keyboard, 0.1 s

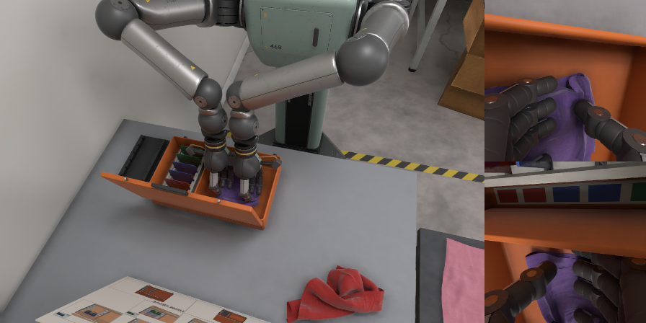R -143 868 492, -4 94 -35, 26 35 90, 14, tips 0 -17 145, 23 14 146, 0 15 146, -23 15 146. L -54 866 465, 0 94 -34, -25 -33 -91, 16, tips 0 17 145, 23 -16 147, 0 -16 147, -23 -15 146. Base. Camera 896, -7 83 55, 100 9 0

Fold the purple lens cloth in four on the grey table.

R> z4 L> z2
